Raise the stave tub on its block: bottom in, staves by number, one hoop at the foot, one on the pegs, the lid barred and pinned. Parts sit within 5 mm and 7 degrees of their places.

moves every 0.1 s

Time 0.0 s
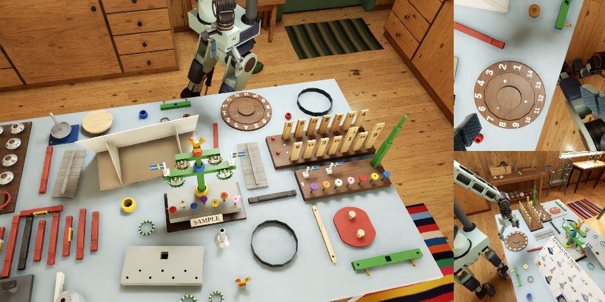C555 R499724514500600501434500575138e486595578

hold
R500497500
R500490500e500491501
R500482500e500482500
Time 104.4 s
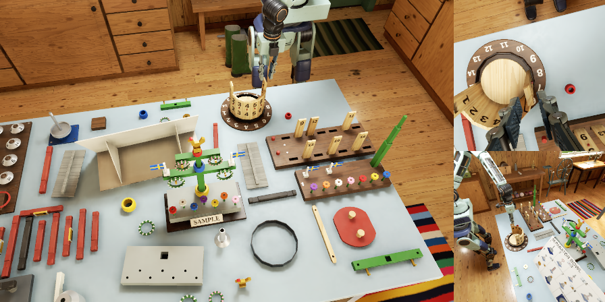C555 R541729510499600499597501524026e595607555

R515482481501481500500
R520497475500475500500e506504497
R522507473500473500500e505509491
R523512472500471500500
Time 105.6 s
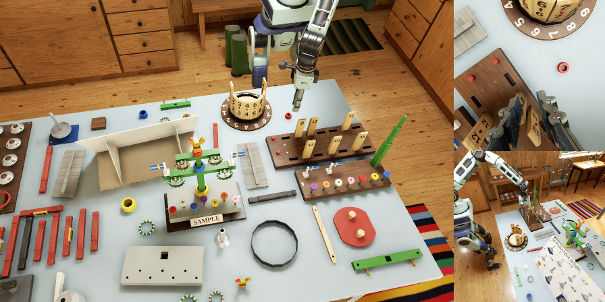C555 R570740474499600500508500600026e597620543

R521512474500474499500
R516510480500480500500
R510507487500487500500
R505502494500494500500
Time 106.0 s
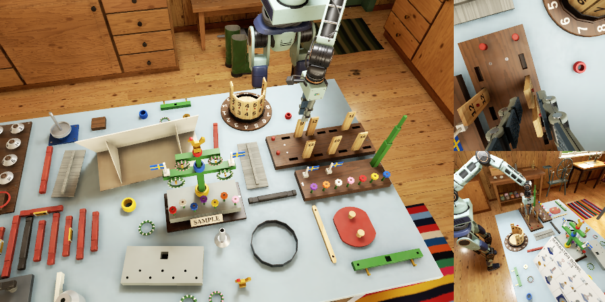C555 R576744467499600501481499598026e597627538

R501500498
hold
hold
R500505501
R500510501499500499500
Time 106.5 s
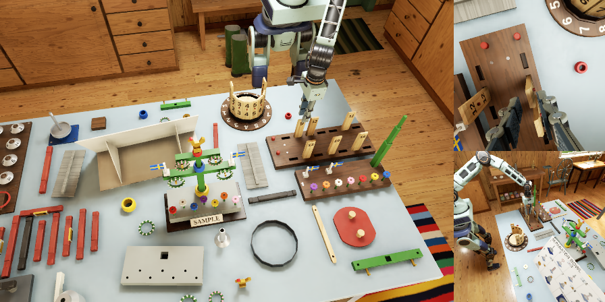C555 R576744467499600500481499598026e597627538

R499517501
R499520501
R500518501
R500513500
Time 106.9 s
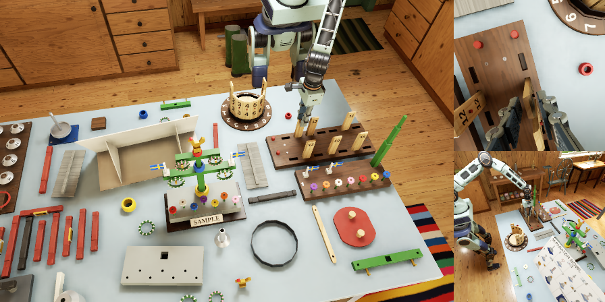C555 R576752467500600500481500598026e596631536

R500506500
hold
R500500500
R500500500500500500474
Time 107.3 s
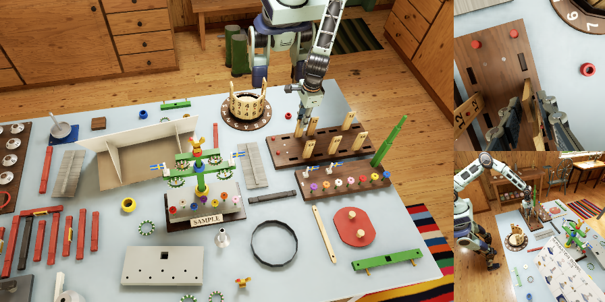C555 R576753467500600500481500598026e596632535

hold
hold
hold
hold
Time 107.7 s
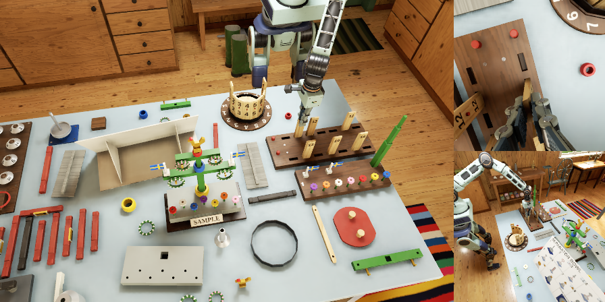C555 R576754467500600500481500598009e596632535

hold
hold
hold
R500493500
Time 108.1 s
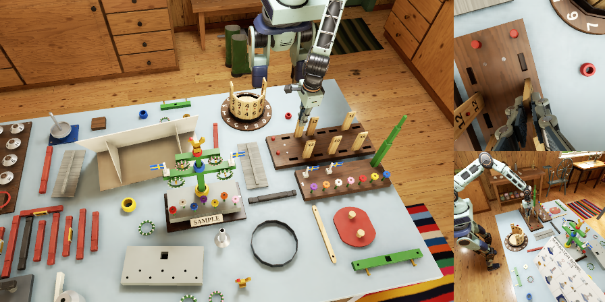C555 R576753467500600500481500598008e596632535

R500485500
R499476504500502500500
R498472511500504500500
R494478526500509500500
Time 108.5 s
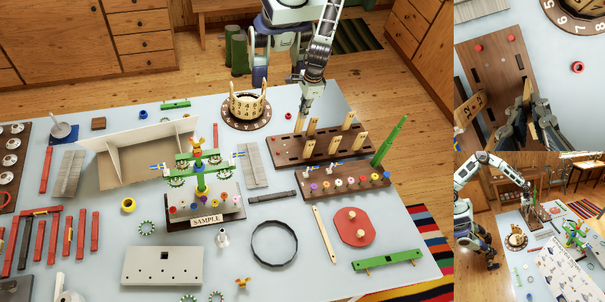C555 R575743470500600499485501599008e596625539

R489486540501515500500
R482483545501520500500
R475473544501522500500e500469527
R471467542501523499500e497470529
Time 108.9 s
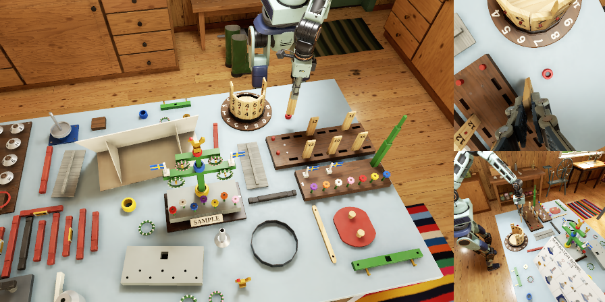C555 R566734490501600499516501599008e597611551

R469464540501523500500
R469464539502522500500
R469464539502522500500
R469464538501522500500
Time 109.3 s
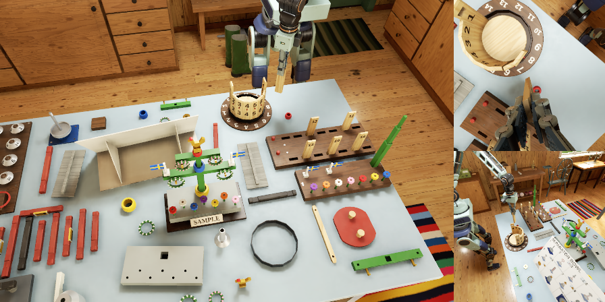C555 R553718507501600499548500588008e593598565

R469465538501522501500
R472472534502520501500
R477484528502517500500
R482504518501513500500
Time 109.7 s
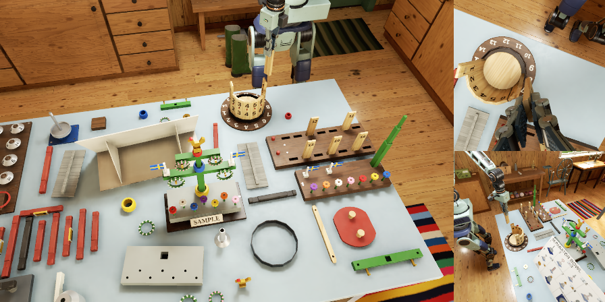C555 R542709520501600499570500571008e589591577

R487524509501510501500
R492543501501507501500
R496555496500506500500
R496554496499505500500
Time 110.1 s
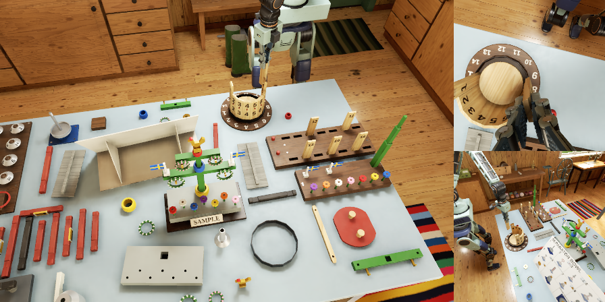C555 R539728521501600501578499563008e588598565

R496548497499504500500
R498535498499503500500
R499521498
R500509499499501500500
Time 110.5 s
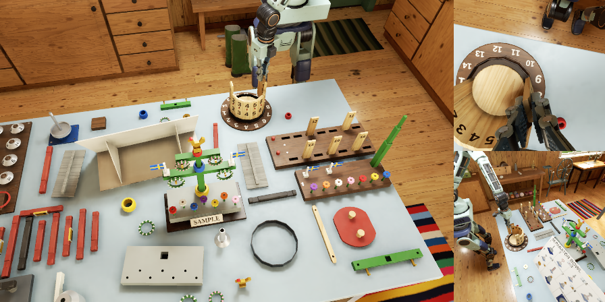C555 R538742520501600500580499560008e585605554

R500502500
hold
hold
R498503497
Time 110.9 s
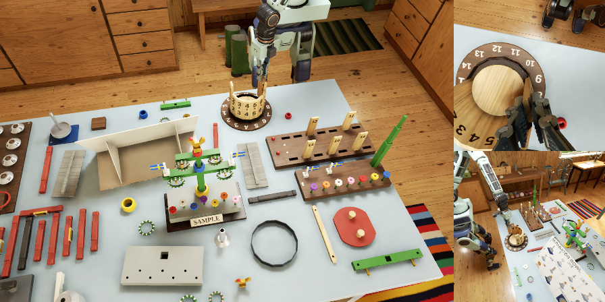C555 R538742520501600500580500559008e585605553

R497507494
R498510495501500500500
R499511498
R500512499
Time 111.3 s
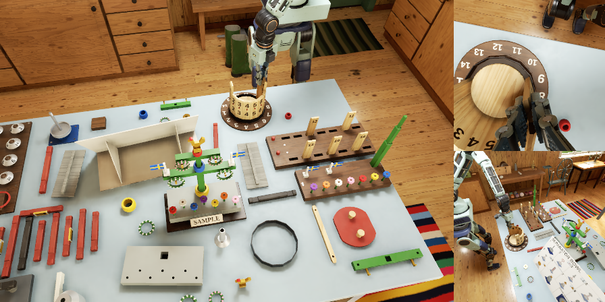C555 R537747519501600501580499559008e584609550

R500514499
R500514500
R500512500
R500507500
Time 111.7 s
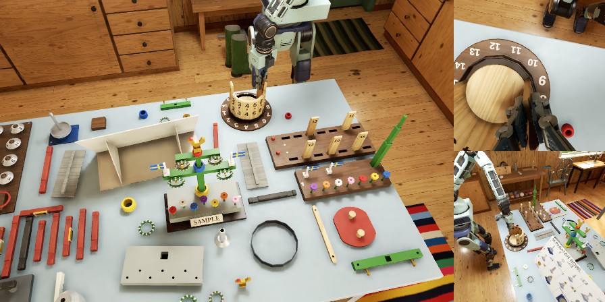C555 R537752518501600501580499559008e582612546

R500502500500500500510
R500501500500500500509
hold
hold
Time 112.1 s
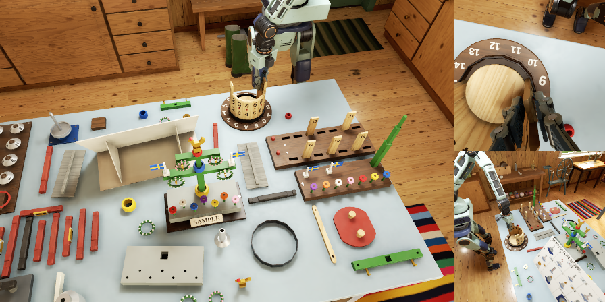C555 R537752518501600501580499559018e582612546

hold
hold
R500493500500500500508
R500483500
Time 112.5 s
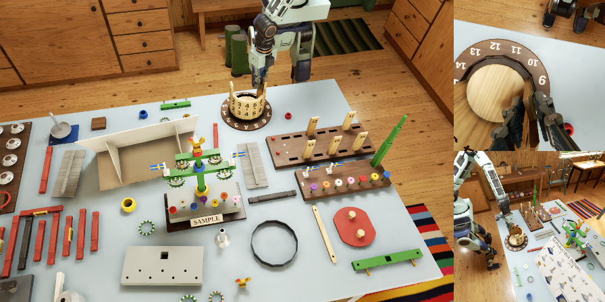C555 R537750518501600501580499559022e582612547

R499468500
R500456500
R501451499
R503453497500499501500
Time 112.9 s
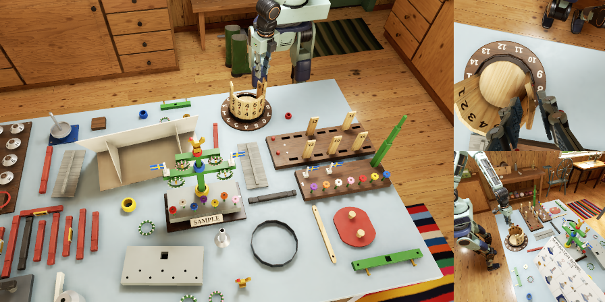C555 R537731518501600500580500560026e586603557

R511468488500495501500
R522485478501490500500
R532500466501485500500e516510490
R538508459501482500500
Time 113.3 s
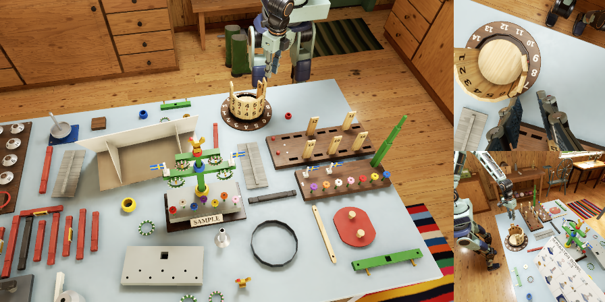C555 R548726507500600500569500573026e592601560

R542512457500481500500
R542512457499481499500
R542512457499481499500
R542512456500481499500
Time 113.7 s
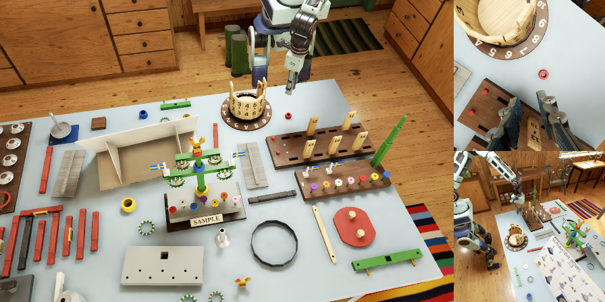C555 R566731488500600501545499589026e598610552

R542512455499481500500
R541512457499481500500
R542512457499481499500
R542512456499481499500
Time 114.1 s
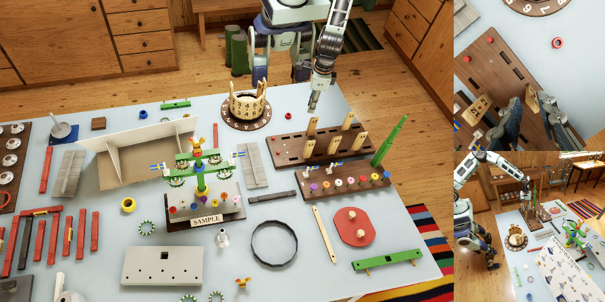C555 R585736469500600502517498598026e603622543

R540511456499481499500
R540511457499481499500
R537511460499483499500
R533510464498485500500
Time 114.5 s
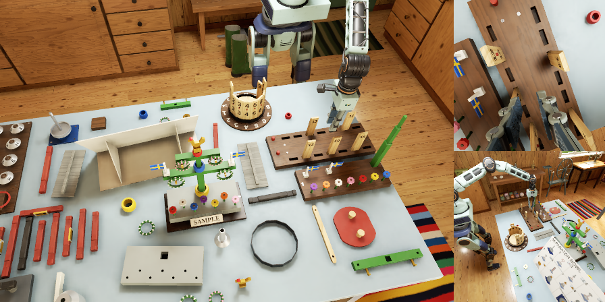C555 R602741451500600502490498599026e604640534

R522507474498489500500
R513504485499494499500
R505502492499497499500
hold
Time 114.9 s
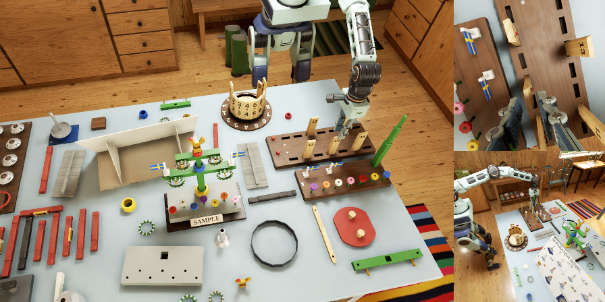C555 R607743445500600501481499598026e602652529

hold
R500499500
R500500500
R500505500
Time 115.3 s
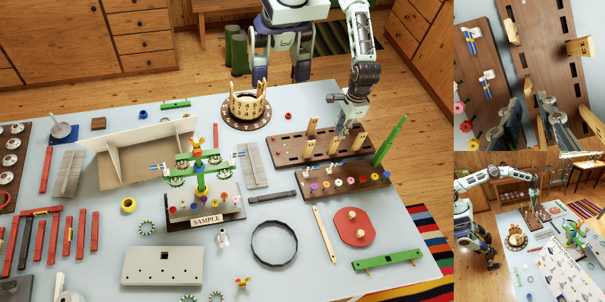C555 R607743445500600500481500598026e602652530

R500511500
R500517500499500500500
R500521500
R500519500
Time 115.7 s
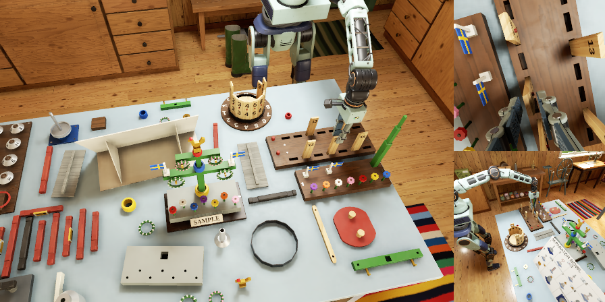C555 R607751445500600500481500598026e603654529

R500514499
hold
hold
R500500500
hold
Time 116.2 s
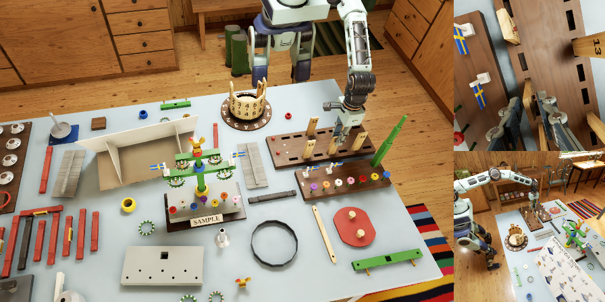C555 R607753445500600500481500598026e603656529

R500500500500500500474
hold
hold
hold
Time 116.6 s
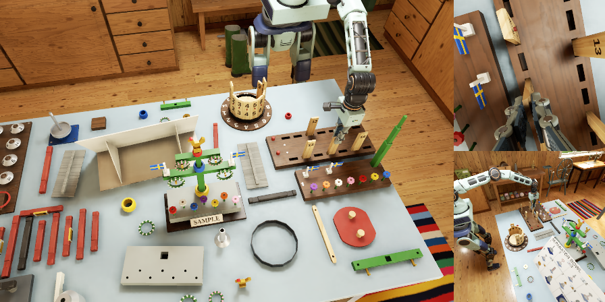C555 R607753445500600500481500598009e603656529

hold
hold
hold
hold
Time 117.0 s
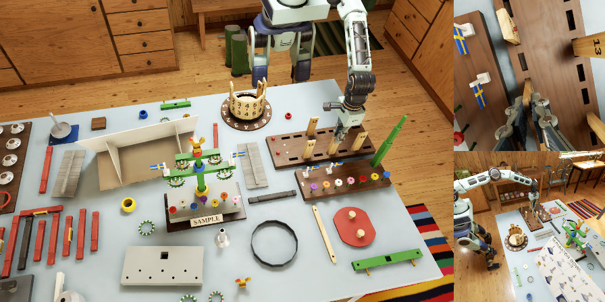C555 R607753445500600500481500598008e603656529

R500493500
R500483500
R500467500
R500453501
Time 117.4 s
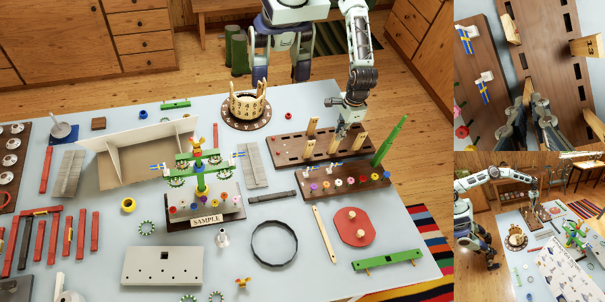C555 R607746445500600499481501598008e603652530

R500443502
R498439503
R492440509501502501500e500470512
R485448518501504501500
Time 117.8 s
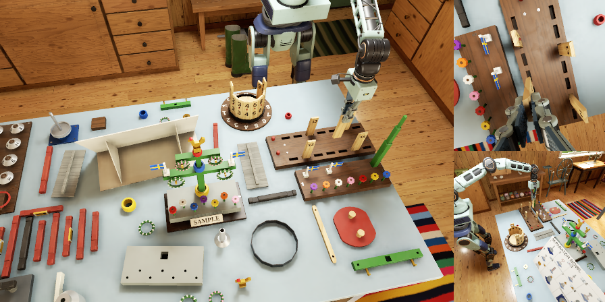C555 R606720447500600499482501598008e602638534

R478463531501506500500
R470480541500508500500
R464498547500510500500
R463510548501510500500
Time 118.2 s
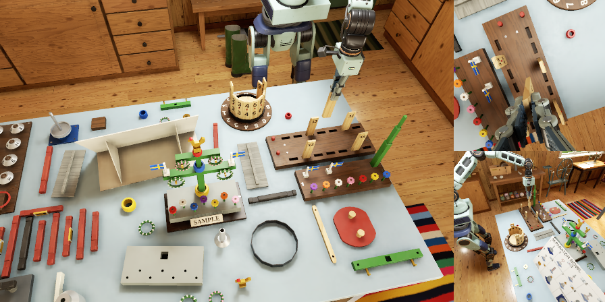C555 R594710463501600498494502600008e603616548

R464517548502510501500
R464519548501510501500
R464518548501510500500e494480520
R464518548501509500500
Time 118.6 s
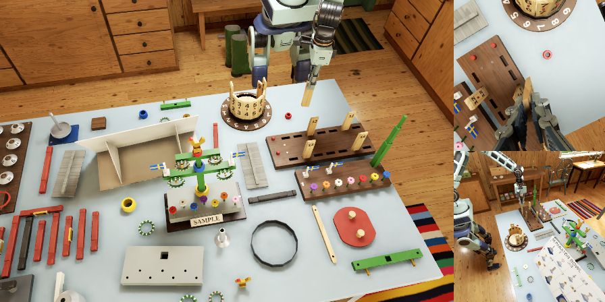C555 R578718484501600499509501600008e600605558

R463519548501509501500
R463518548501510501500
R464518548501510500500
R464518547501510500500
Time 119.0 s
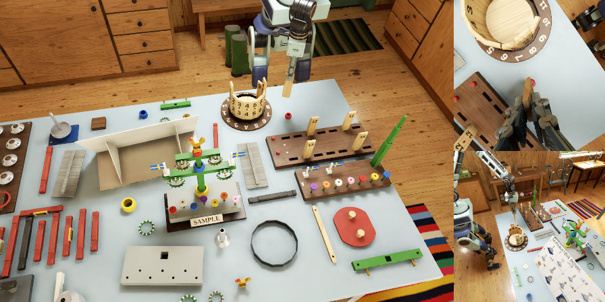C555 R562726505500600499523501597008e594599564

R464518547501510500500
R464518547501510500500
R463519544501509500500
R464518537500509500500
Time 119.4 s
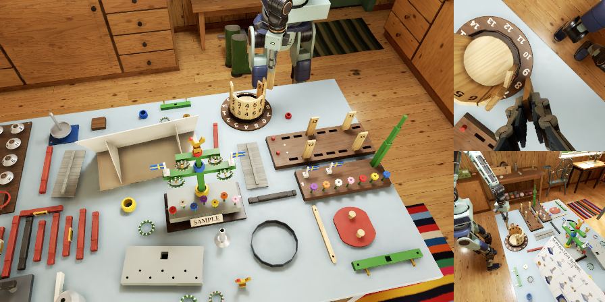C555 R546734525501600499537500593008e584596566

R465517519500508501500
R469516500501506501500
R478512488501504500500
R487507487
